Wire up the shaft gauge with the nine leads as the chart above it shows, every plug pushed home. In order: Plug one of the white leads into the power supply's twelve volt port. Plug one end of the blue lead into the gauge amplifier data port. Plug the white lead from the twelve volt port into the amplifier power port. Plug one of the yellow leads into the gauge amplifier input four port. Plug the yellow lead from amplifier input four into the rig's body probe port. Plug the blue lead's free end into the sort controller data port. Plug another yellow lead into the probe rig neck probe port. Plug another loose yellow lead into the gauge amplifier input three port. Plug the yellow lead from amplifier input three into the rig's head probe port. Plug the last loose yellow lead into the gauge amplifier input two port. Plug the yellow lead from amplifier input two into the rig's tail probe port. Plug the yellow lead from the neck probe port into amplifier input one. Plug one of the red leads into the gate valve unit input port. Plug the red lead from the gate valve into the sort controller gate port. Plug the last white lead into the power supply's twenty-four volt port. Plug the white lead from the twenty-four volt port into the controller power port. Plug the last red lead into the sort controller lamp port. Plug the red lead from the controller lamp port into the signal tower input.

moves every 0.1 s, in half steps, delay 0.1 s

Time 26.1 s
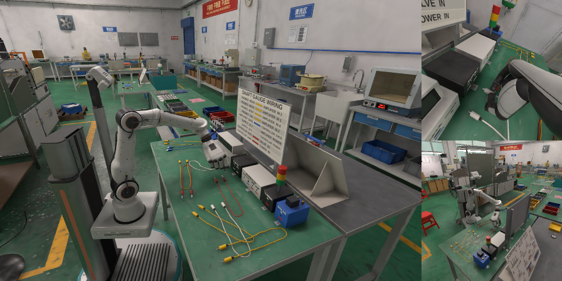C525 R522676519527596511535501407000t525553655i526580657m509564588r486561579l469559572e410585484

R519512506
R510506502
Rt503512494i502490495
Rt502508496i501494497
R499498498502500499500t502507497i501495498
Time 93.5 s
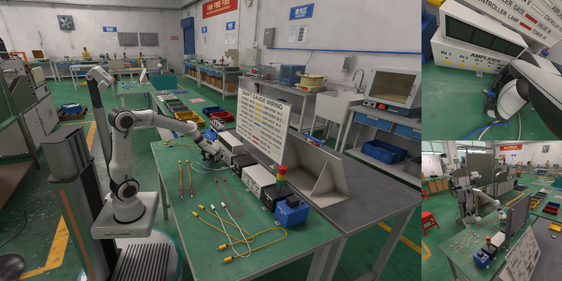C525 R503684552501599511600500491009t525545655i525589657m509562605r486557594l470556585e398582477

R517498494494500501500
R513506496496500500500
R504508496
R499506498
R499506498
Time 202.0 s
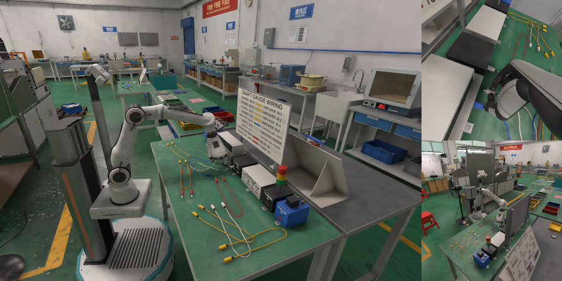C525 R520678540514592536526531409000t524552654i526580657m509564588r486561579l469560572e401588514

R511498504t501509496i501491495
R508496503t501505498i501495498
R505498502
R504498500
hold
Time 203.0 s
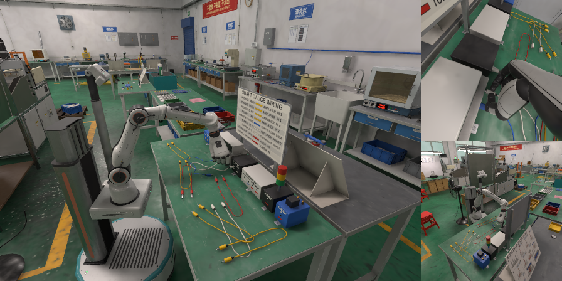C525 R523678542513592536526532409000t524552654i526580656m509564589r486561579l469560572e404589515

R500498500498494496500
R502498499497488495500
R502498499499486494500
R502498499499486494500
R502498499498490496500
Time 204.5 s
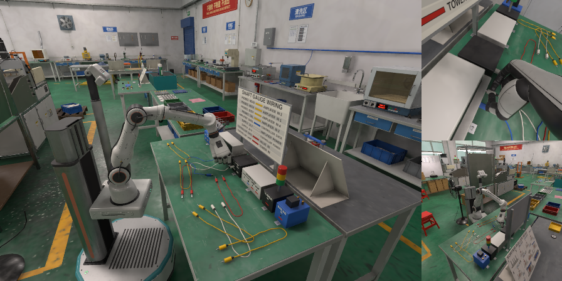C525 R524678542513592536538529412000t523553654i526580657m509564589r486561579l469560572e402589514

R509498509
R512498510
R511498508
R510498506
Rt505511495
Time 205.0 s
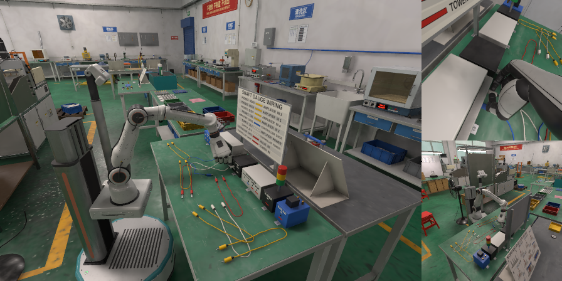C525 R525678543513592536538529412000t522554654i526580657m509564589r486561579l469560572e404589515

hold
hold
hold
R504498504
R505496506
R505496506
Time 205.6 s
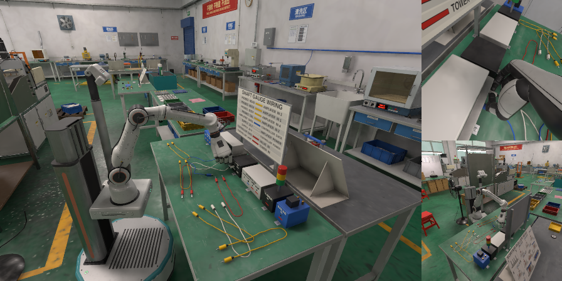C525 R526678543513592536538529412000t522553654i526580656m509564589r486561579l469560572e404589515

R504496504
R500496500
R496496496t504508496i502490495
Rt501503499i501497499
R496496497500500500500t499500500i500501500
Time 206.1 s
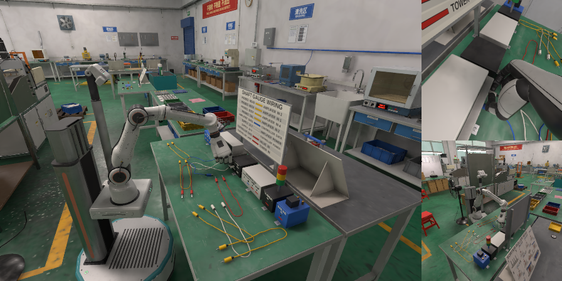C525 R526678543513592536538529412000t524553654i526580656m509564589r486561579l469560572e403589515

Rt499499500i500502500
Rt499498500i499502500
Rt499497500i499502500
Rt500494500i499506500m500499503r500499502l500499502
Rt501494500m500499508l500500504
Rm500497510r500497508l500498505
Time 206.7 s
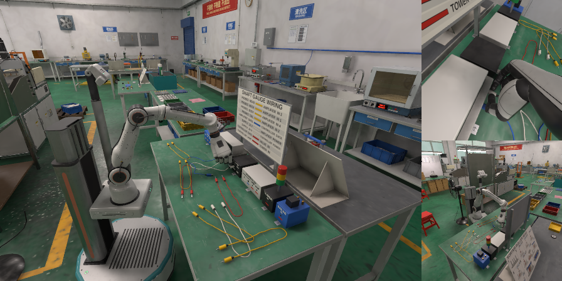C525 R526678543513592536538529412005t523548654i525586657m509563591r486561580l469559573e403589514

Rt501498500m500498510r500498505l501497508
R499498498m500500503r500496506l501498505
Rm500500503r500499507l501500504
R496494497m500500503l501500502
R488476490500498500500m500500503r500501505l500500502
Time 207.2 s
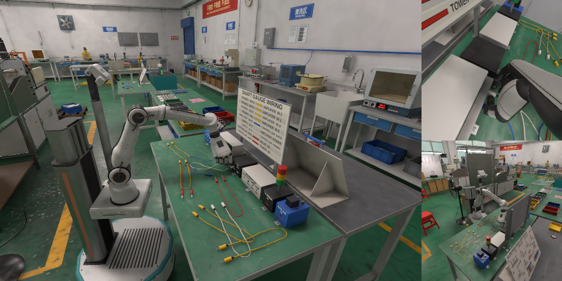C525 R526678543513592536538529412009t524545654i525588657m509561601r486556590l469557581e403589514

R477456485500492500500m500501503l500499502
R458448505499474498500m500501503
R443450533496458497500l501499501
R431468555496452496500l501499501
R425486565496450496500
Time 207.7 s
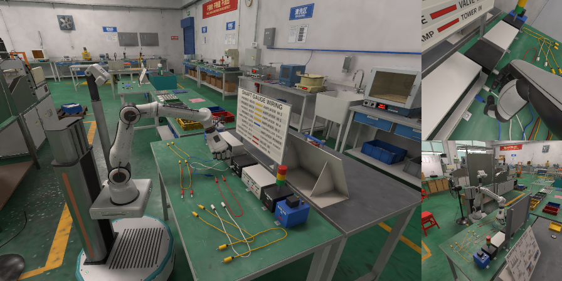C525 R515667546507593537558526423009t524545654i525589657m509562605r486557594l470556584e389584510

R421496566496450497500
R421498566498448496500
R421498566500448496500
R421498566500450496500
R422498568500450496500
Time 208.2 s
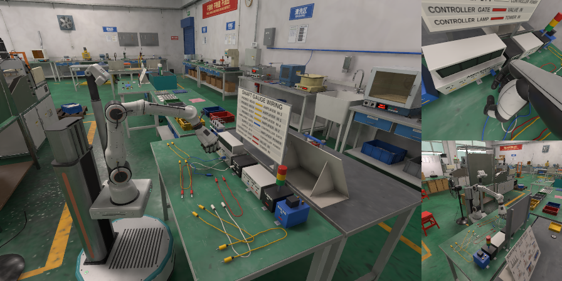C525 R494666565494594533588521458009t524545654i525589657m509562606r486557594l470555585e374582505

R424498567501450497500
R422498568503448496500
R420498569503448496500
R421498566503450496500
R422498568504448498500
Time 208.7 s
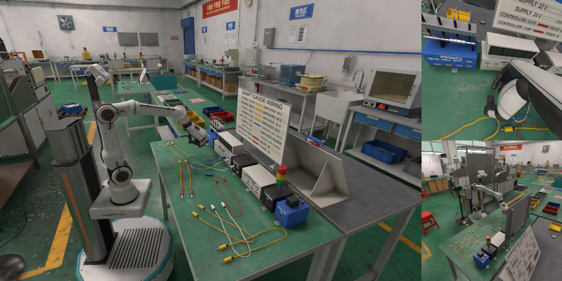C525 R472666584484595526599516504009t524545654i525589657m509562606r486557594l470555585e367581501

R422500568505448497500
R422498568505450497500
R420498569505450497500
R420498569506448499500
R422500568506450499500
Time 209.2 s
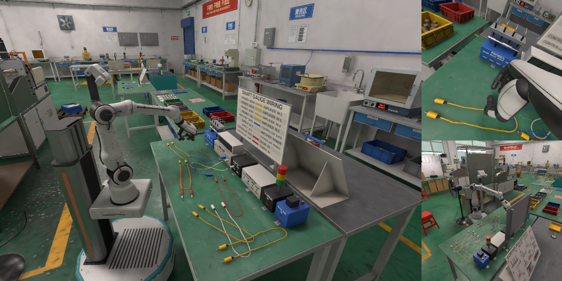C525 R450666602477596517586511550009t524545654i525589657m509562606r486557594l470555585e366582500

R424500567506450499500
R433502558507456501500
R447506547505466502500
R462512532505476502500
R478518518505486502500
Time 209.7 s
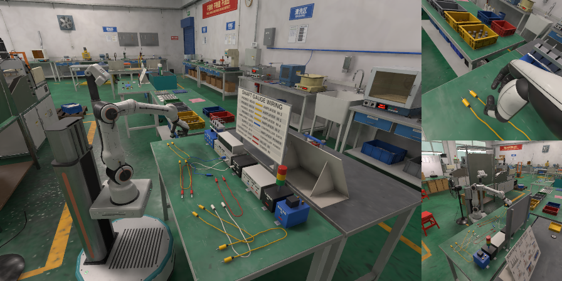C525 R433667618474596510559508580009t524545654i525589657m509562606r486557594l470555585e370581504

R490512507504494503500
hold
hold
hold
hold
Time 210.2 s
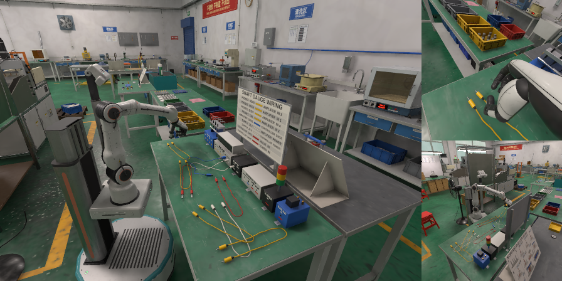C525 R431670620472596510555507583009t524545654i525589657m509562606r486557594l470555585e371581505

hold
hold
R501500497
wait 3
R495506503
R488518508
R482530513
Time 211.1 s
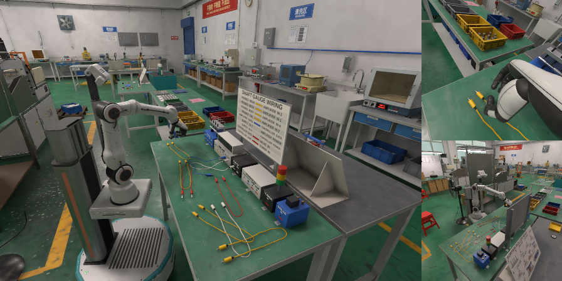C525 R430671620472595510556507583009t524545654i525589657m509562606r486557594l470555585e371581505

R479536515
R479540513
R483540511
R489538505
R496530500
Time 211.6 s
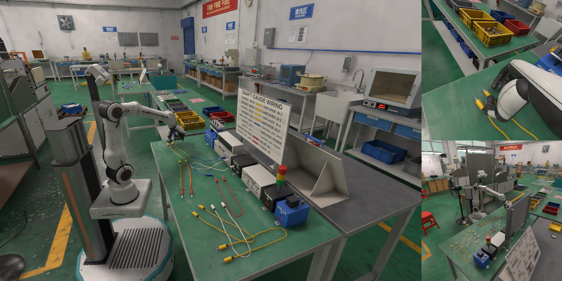C525 R425682624472595510555508583009t524545654i525589657m509562606r486557594l470555585e373582508

R499520498
R501514497
R499510498
R500506500
hold
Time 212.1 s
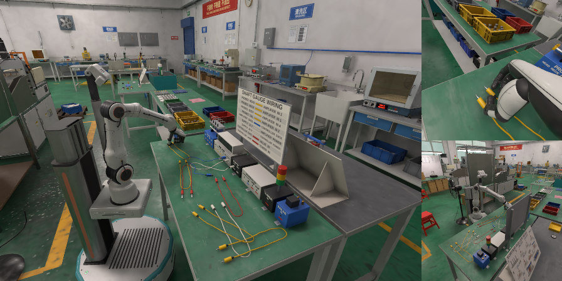C525 R425687624472595510556507583009t524545654i525588656m509562606r486557594l470555585e374582510

hold
Rt500503500i500498500
Rt500505500i500496500
hold
Rt500503500i500496500
Rt500503500i500496500
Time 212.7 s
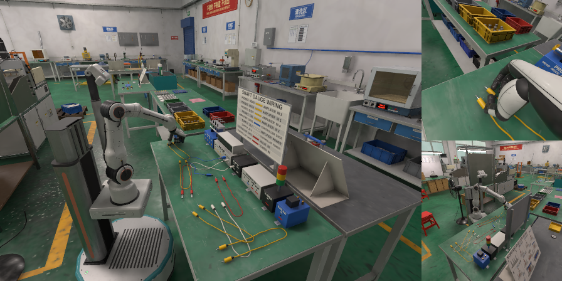C525 R425687624472596510556507583003t524549654i525585656m509562606r486557594l470555585e374582510

Rt500498500i500499500
Rt501502498i501497498m500500498r500500499l500500499
Rt501507496i501493496m500499495r500500496l501500496
Rt502512494i502489494
Rt501510496m500500495r500500496l501501496
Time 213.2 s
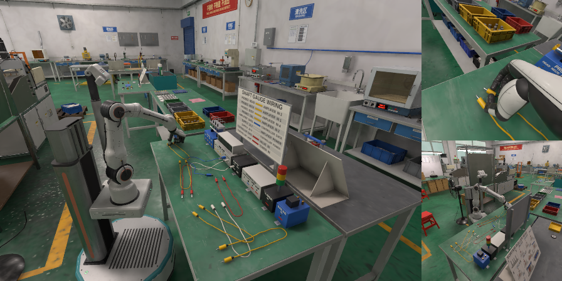C525 R425687624472596510556507583000t525552653i526580654m509561602r486557591l470555582e374582510

Rt501507498i501494498m500500495r499500496l501501496
Rt500503500i500497500r499500496
Rm500500496r500501496l500501497
Rm500500496r500501496l500501497
Rt501505498i501495498m500500496r500501496l500501497
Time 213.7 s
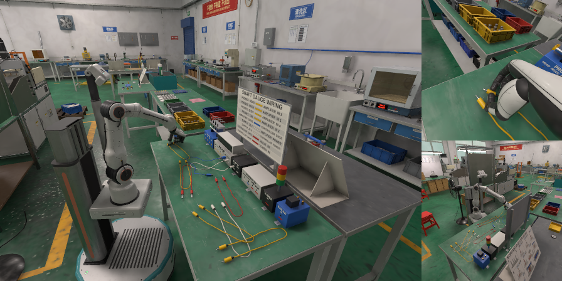C525 R425687624472596510556507583000t525552654i526580656m510561596r486557586l470557577e374582510

R501496497t501507497i501493497m500500496r500501496l500501497
R500476496500502500500t501508496i502492496m500501497l500501497
R504448494502508499500t501507497i501494497m500501497r499502498l500501498
R513422482505522497500t501505498i501495498m500502498r499502498l500501498
R523408470506538495500t501507497i501494497l500501499
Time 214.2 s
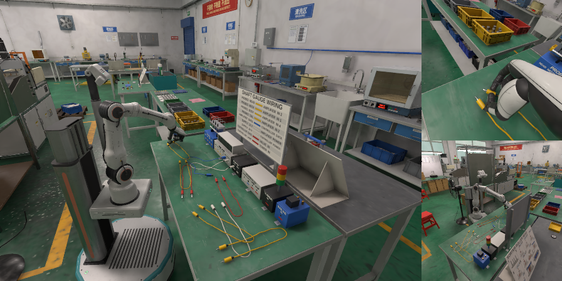C525 R426679624473595513560506580000t525552654i526580656m510562590r486559581l469559573e370581504

R530408462507546492500t501508496i501493496r500502499
R538412459507548492500t501509496i501491495
R548424449506550490500t501511495i502490494
R556438443504550489500
R563460437504550489500t501512495i502488494
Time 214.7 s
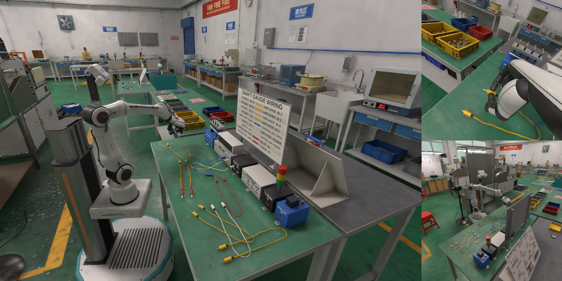C525 R437657613489595529588496547000t524552654i526580656m510563589r486561580l469560572e360583488

R569476432503550487500
R572492430500550487500
R574498429498550487500
R572502430498550487500
R573502432497552486500
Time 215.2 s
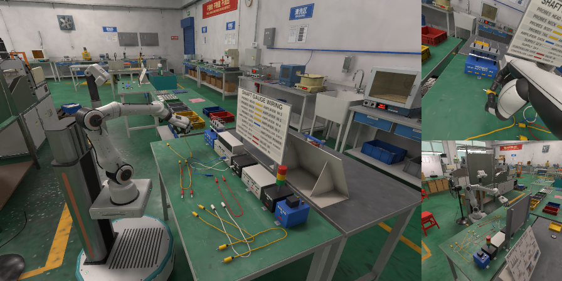C525 R457652595513594531599486502000t524552654i526580656m510563589r486561580l469560572e357584485

R574500434496552487500
R574500434494552487500
R576502433494552487500
R575504435494552487500
R575510435492552488500
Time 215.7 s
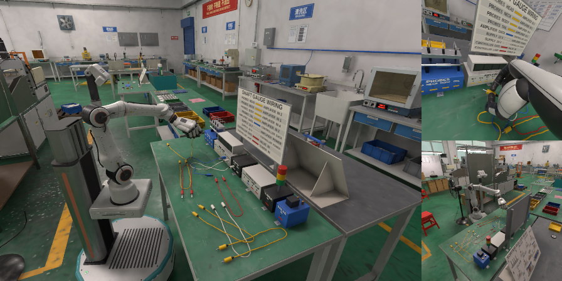C525 R478652576534592518587476457000t524552654i526580656m510563589r486561580l469560572e364582496

R573520436490552489500
R570538443490552489500
R564558450488552490500
R556576461488552490500
R548582471489550492500
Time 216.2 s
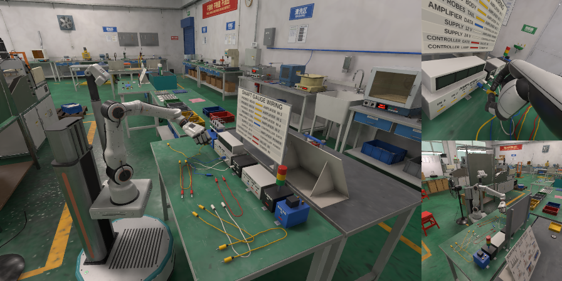C525 R497661559544589492556465425000t524552654i526580656m510563589r486561580l469560572e382584517

R544574485490542494500
R543562496491534496500
R536540504495520498500
R529524508497508499500
R516508505
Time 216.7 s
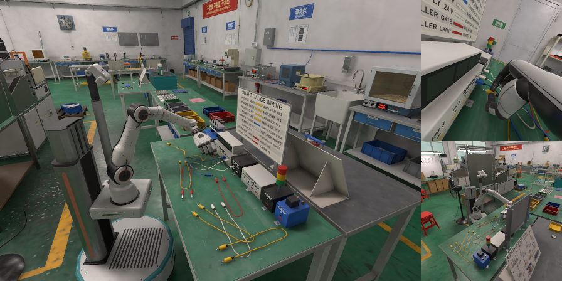C525 R508677557542586473530458414000t524552654i526580656m510563589r486561580l469560572e401594535

R503502501500500500500
R497498499500500500500t502511495i502489494
Rt501507497i501493496m500501499r499501499
R499498498t501505498i501495497
R508494503507496505500
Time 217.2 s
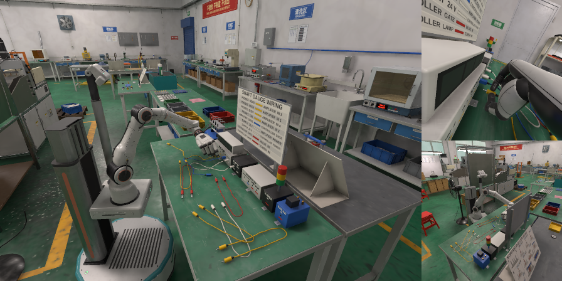C525 R510678557542586472529458414000t524552654i526580656m510564589r486561579l469560572e402594535

R519490506514492511500
R518490504513494507500t501506498i501493497
R513496504t501508497i502492496
R509498504t501507497i501493496
R508498503t501505498i501495497
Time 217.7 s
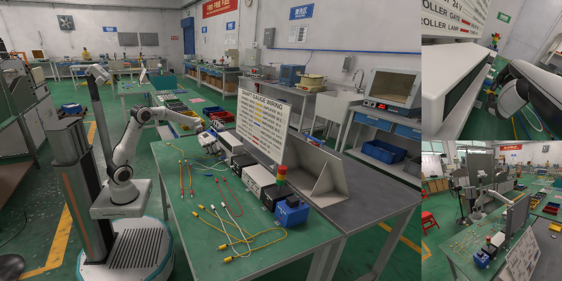C525 R514678560539590480534466413000t524552654i526580656m510564588r485562579l469560572e403594534

R507498501
R504498500
hold
hold
hold
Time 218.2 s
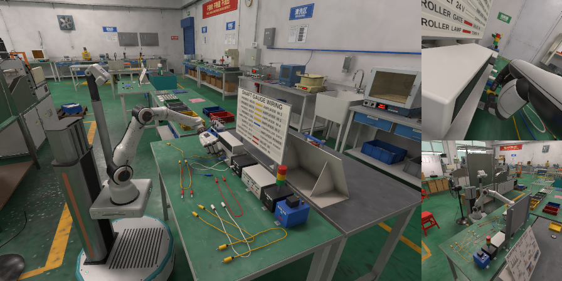C525 R515678560539590480534466413000t524552654i526580656m510564588r485562579l469560572e403594534

hold
hold
R502498499500498500500
R504498500498496501500
R504498500498496501500i501494497m500500501
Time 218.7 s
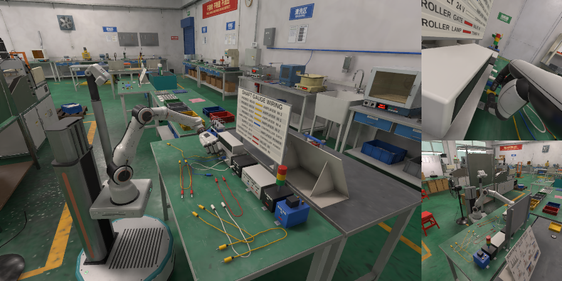C525 R515677560539590480535465413000t524552654i526580656m510564588r485562579l469560572e403594534

R504498500498496501500t501507497i501493496
R505498502t502508497i502491496
R505500502t502509496i502490495
R505500502t502511495i502489494
Rt502512495i502488493
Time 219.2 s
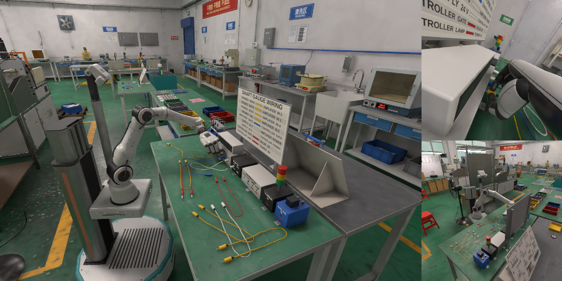C525 R516677561539590480537465414000t524552654i526580656m510564589r485562579l469560572e404595534

hold
R503500501
R505500502
R506498504
R509498504
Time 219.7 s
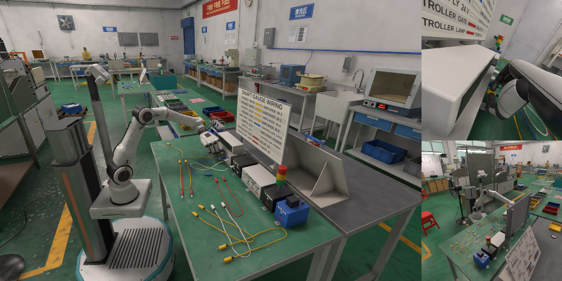C525 R517677561539590480537465414000t523553654i526580656m510564589r485562579l469560572e404595535

R509500504
R509500504
R509498504
R509498504
hold
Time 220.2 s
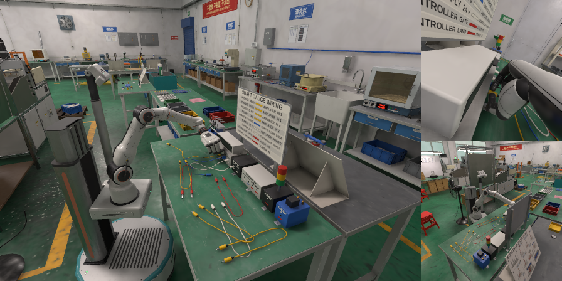C525 R518677561539590480537465414000t522553654i526580656m510564589r485562579l469560572e405596536

hold
Rt506511495
hold
Rt506513494i503485492
R506498504t505515493i503484491
R510498506
hold
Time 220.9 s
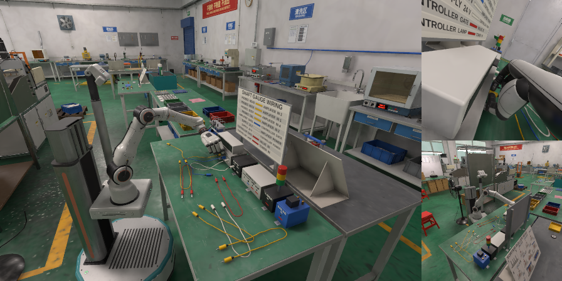C525 R518678561539590480537465414000t523553654i526580656m510564589r485562579l469560572e405596536

R510498506
hold
hold
hold
hold
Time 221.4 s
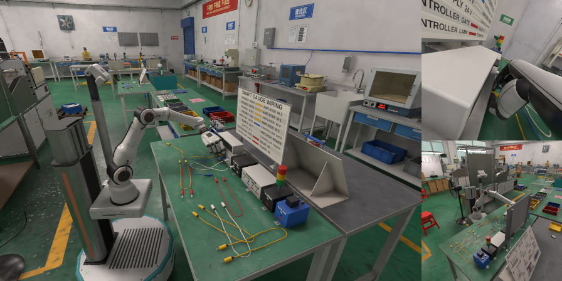C525 R519678562539590480537465414000t523553654i526580656m510564589r485562579l469560572e406596536

R501498502
R497498499t504511495i503488493
R497498499500500500500t501504498i501496498
Rt499500500i500501500
Rt499499500i499501500
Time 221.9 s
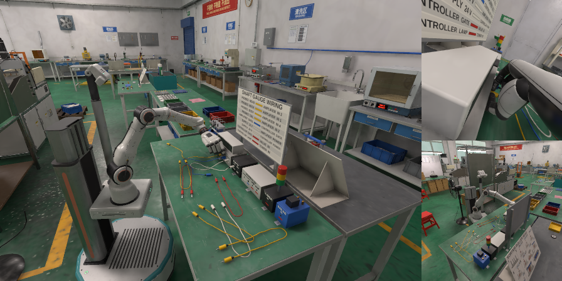C525 R519678562539590480537465414000t524553654i526580657m510564589r485562579l469560572e405596536

Rt499498500i499502500
Rt500497500i500502500
Rt500493500i499506500m500499502r500499502l500499502
Rt501494500i499507500m500499508
Ri499507499r500497508l501497507
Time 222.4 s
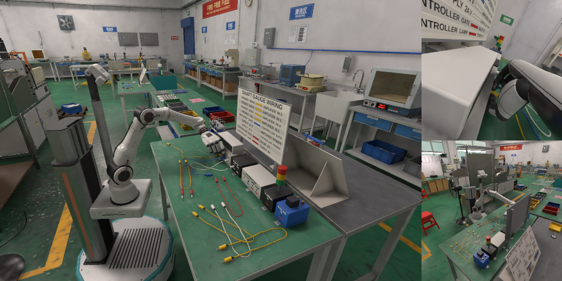C525 R519678562539590480537465414006t523548654i525586657m510564590r485561580l468559573e405596536

Rt501498500m499500509r500498505l502496507
R498498496i500502500m499499508r500498509l501498508
R493500495496500497500i500499501m499499507r500499507l501499505
R487502493491502496500i500498501m500500503r500499506l500501504
R487502493488502495500i500497500m500500502l501500502
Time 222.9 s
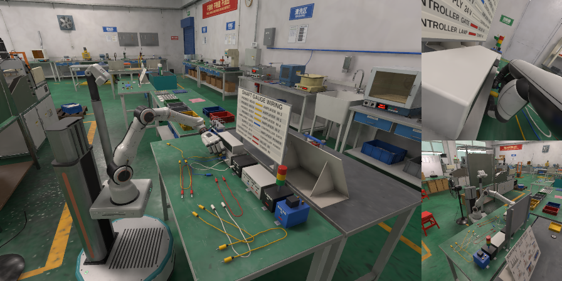C525 R519678561539589479537463414011t524545654i525591656m509562603r486558590l469555582e405596536

R487502493488502495500m500500502l501500502
Rr500500501
R496500497
hold
Rt500502501i500497500
